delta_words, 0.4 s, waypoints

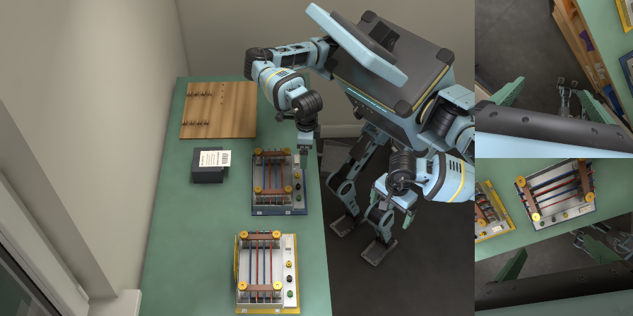R 133 1215 1056, 0 100 0, 14 0 99, 110. L 365 1244 828, 0 100 1, -65 0 76, 110. Base. Camera 1445, -5 76 65, 100 7 0

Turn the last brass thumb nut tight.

done
